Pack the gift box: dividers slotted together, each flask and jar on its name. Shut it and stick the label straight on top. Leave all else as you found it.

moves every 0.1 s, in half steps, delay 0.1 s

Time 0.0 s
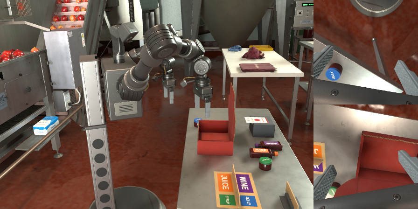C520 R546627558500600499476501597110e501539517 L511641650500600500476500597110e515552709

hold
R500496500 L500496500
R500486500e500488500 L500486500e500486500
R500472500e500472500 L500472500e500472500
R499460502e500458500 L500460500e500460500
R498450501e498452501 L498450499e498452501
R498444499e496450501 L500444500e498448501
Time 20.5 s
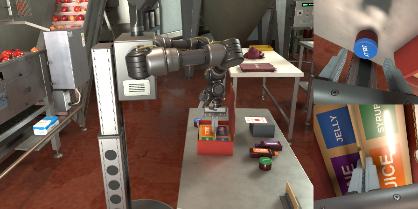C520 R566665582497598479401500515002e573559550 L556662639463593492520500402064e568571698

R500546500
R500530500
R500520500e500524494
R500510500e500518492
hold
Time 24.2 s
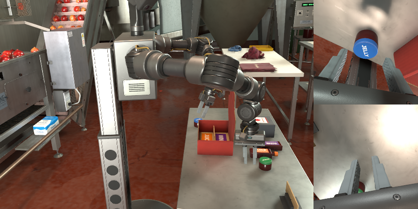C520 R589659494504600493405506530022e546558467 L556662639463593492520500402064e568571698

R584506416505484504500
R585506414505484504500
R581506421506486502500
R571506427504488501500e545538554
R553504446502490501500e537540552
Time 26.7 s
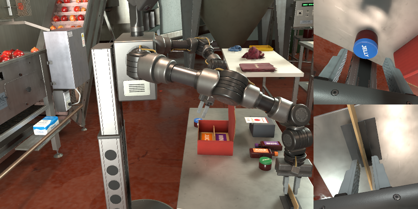C520 R612673468500600500401500516022e558575482 L556662639463593492520500402064e568571698

hold
R500500500500500500478
hold
hold
hold
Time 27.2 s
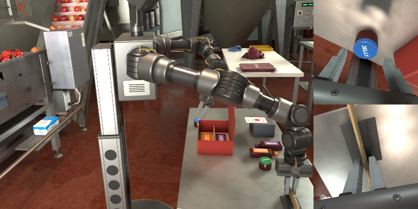C520 R613673468500600500401500516003e558575482 L556662639463593492520500402064e568571698

hold
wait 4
R498498499
R499498498
hold
hold
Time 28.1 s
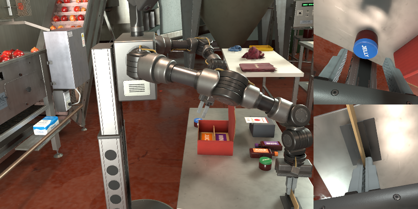C520 R612673467500600500401500516002e558575482 L556662639463593492520500402064e568571698

hold
R500472500
R495444505
R476430526500492500500
R450436552499484502500
R434448573499476502500
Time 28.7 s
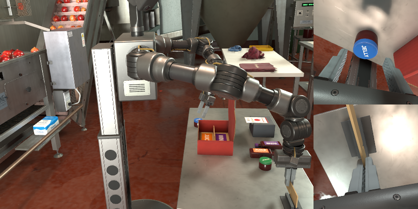C520 R610663470501600500401501513002e555568477 L556662639463593492520500402064e568571698

R425458581502474501500
R422468584502472501500e463466461
R422472584501472502500
R424472586501470502500
R422476586503470503500
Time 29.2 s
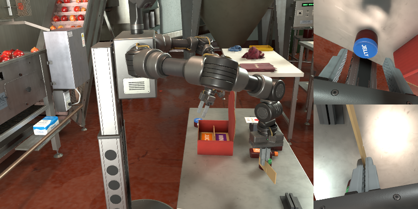C520 R593654490501600500400501491002e545558465 L556662639463593492520500402064e568570697

R422474586503470503500
R421474588503468503500e501482504
R425476589503466503500
R426478591503466505500
R431478595503464505500
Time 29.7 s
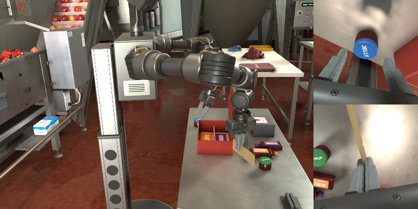C520 R575648511500600502406500465002e543554464 L556662639463593492520500402064e568572698

R433484597503462503500
R438488601501458502500
R441492604502458501500e561486580
R449496606500456500500
R457500608500454500500
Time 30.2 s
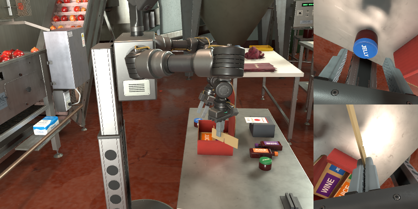C520 R559644538498600502426500433002e558551481 L556662639463593492520500402064e568571698

R466506613498450499500
R475510611499448498500
R487516613499444498500
R497520612501442498500
R510522603501444498500e525518609
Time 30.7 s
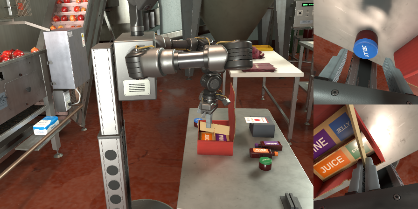C520 R555647562499600500458499409002e570553506 L556662639463593492520500402064e568571698

R516522583501450496500e515514587
R514514552501468496500e508506554
hold
hold
hold
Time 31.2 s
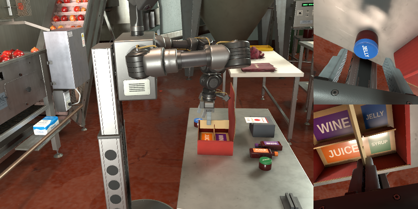C520 R557650577501600500485500401002e574556525 L556662639463593492520500402064e568571698

hold
hold
R504534501499500502500 L496516501
R506564502 L490530497
R506570500 L485540496
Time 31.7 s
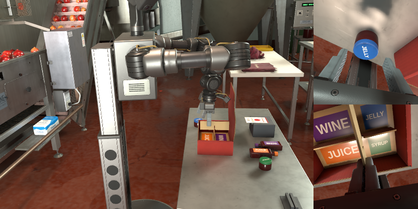C520 R558654576500600500485500401002e574557524 L555664639463593492520500402064e568572698

R504548499 L487538496
R500536500 L488532499
R498534499 L490522499
R498536499 L494512498
R500536500 L496506499
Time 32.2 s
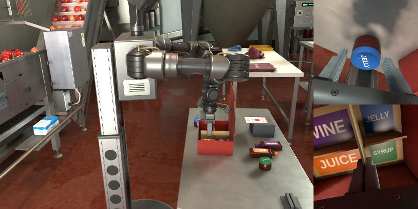C520 R558665577500600500485500401002e574568525 L553672639463593492520500402064e567578696

R502534501
R500530500
R500522500 L500500500
R498514499500498500500
hold
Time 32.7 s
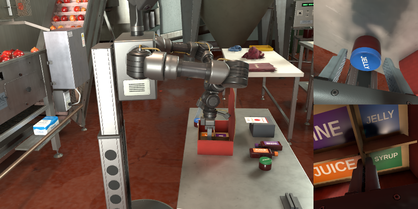C520 R558673577500600500485500401002e573575525 L552672638463593492520500402064e567579696

hold
hold
R500502500500500500513 L500500500500502500460
L500500500500502500460
L500500500500500500460
L500500500500500500460
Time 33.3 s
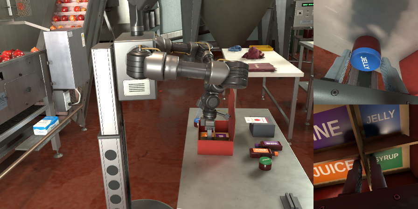C520 R558673576499600500485500401015e573575525 L552672638463593493519500402051e567579696

L500500500500500500490
L498500499500500500490
L500500500500500500490
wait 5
R500472500 L498474499
R499446498e506450493 L501448498500496500500
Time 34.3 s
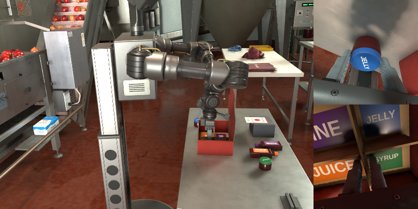C520 R558673577499600500485500401015e573575525 L552672638463593493519500402051e567579696

R498422487501502496500 L506420487503484497500
R494420469500506494510 L511410476506468493500
R495434438499508487500 L518412459509452490500e504440499
R495458407499508483522 L522424450509442490500
R498480389501502484500 L526440439509436490500
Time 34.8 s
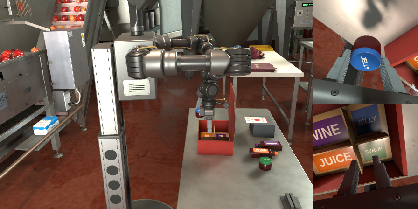C520 R558656569506600500482501402031e573562520 L555653633470595488542502409051e568568698

R506488383502494486512 L525450432507432491500
R518496387500484492500 L525462426505432491500
R527500389501474496511e438498353 L524472422502432492500
R536506394499462502500 L524482415502432494500
R547508399501456504504 L524490409500432494500
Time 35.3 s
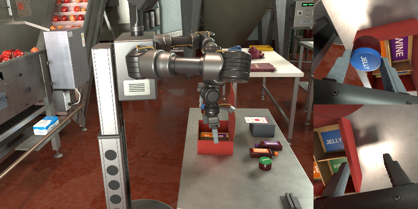C520 R561654542514599502493503400060e564559491 L561643616486597480584501445051e571562690

R560512405500448506500 L522498402499430496500
R570514416500446508500 L522504402497432495500
R582516432497444510500e477504471 L521508404495432496500e511512412
R593516450495446509500e509496511 L522510407493432496500e506512412
R604514471491450510500 L522510408491432495500e501514409
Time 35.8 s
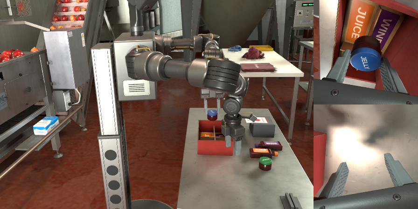C520 R576658521505600506535504406064e548561469 L566644593503597476600497499051e574565670

R609514489489458509500 L522512408488432497500e497514410
R610512508487464511500 L522512408487432496500e493500409
R607512518484470512500 L521512410486432498500e490496410
R597508523484476514500 L519508418486438498500e485504415
R580508525486482513500 L515508432488448499500e485516429
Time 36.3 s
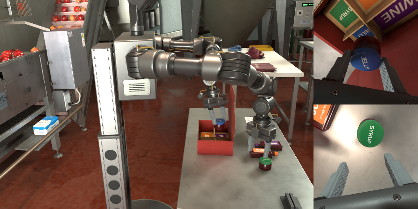C520 R602661519494600496562501422064e562560488 L570647570519594473585498553051e573566648

R549504518491490508500 L510502459492468498500e491508458
R520502510 L503500482
hold
hold
hold
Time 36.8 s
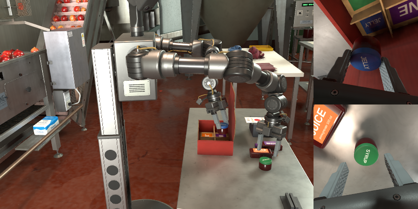C520 R610662522489599491567501426064e570562505 L572647563525593473573500569051e570568638

hold
hold
R499500502 L501500504
hold
hold
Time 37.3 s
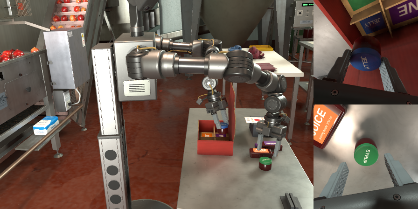C520 R610662522489599491567501426064e570562506 L572648563525593473573500568051e570568638

hold
R499516498 L509528498498500499500
R495532495499498498500 L516558496
R494542492 L515578498
R495540495500500500500 L509574498
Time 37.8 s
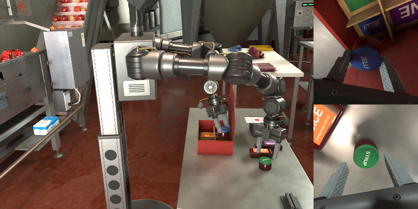C520 R610667521490599490567499426064e570565505 L574657563525593472573500568051e570575639

R497532497 L502564501
R496522499 L498556499e491536495
R498512501 L498542501e493524496
R500506500 L498530499
L499518502
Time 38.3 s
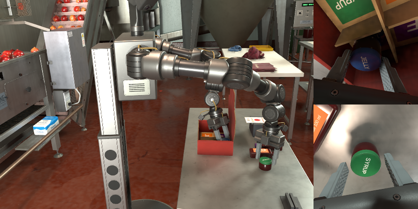C520 R609672521490599491567500426064e570569506 L574669563526593472573500568051e568583638

L500510500
hold
hold
R500500500500500500460 L500500500500500500510
R500500500500500500460 L500500500500500500504
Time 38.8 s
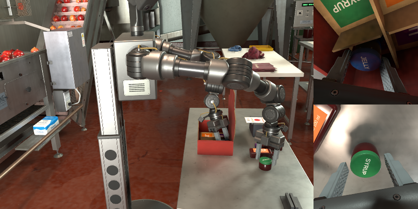C520 R609672521490599491567500426062e570569506 L575671562526593472573500568051e568584638

R499500502500500500460
R499500502500500500460
R500500500500500500490
R500500500500500500490
R498500499500500500490
hold
